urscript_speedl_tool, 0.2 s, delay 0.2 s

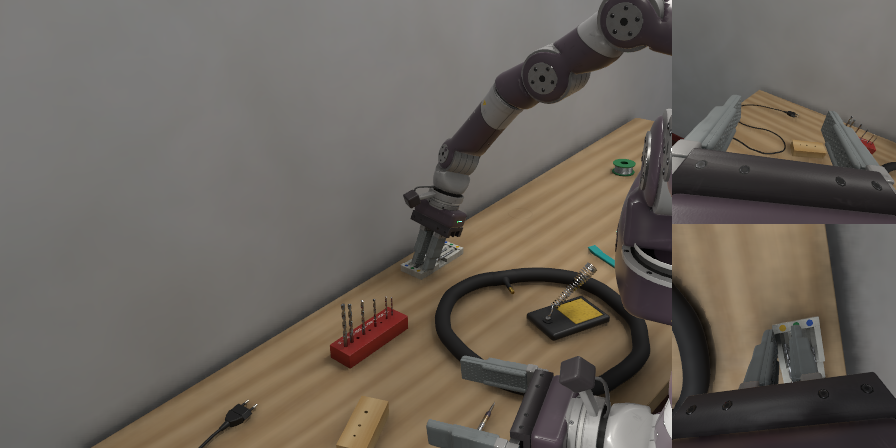R 129 764 1280, -33 93 -16, -68 -11 73, 18. L 95 545 616, -88 7 47, 47 -7 88, 94. Camera 796, -3 46 89, 100 7 0

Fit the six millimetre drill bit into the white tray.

speedl(in_tool([0.002, 0.001, 0.001, 0.00, 0.00, 0.00]), a=5) # right
rq_move(215) # right
speedl(in_tool([0.000, 0.000, 0.000, 0.00, 0.00, 0.00]), a=5) # left
rq_move(0) # left
